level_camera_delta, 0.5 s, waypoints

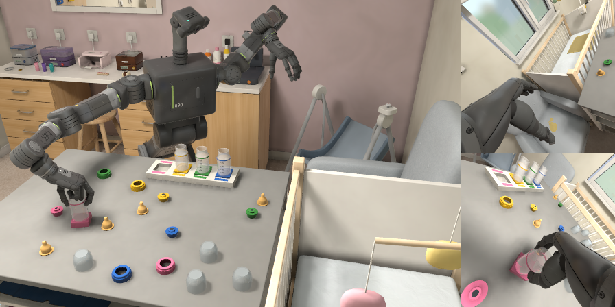R -509 762 1103, 0 100 0, 98 0 19, 44, tips 15 17 124, 24 76 125, 6 75 125, -10 40 64, -21 39 57. L 190 502 1554, 11 98 -14, -61 17 77, 96, tips 15 12 123, 21 -106 124, 4 -106 125, -13 -107 122, -28 -104 102. Base. Camera 848, -1 47 88, 100 2 0

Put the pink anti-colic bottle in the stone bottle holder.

R543469560500475499485t502527494i498484497m500486496r500500494l500501495 L500500500500500500500 B500500500
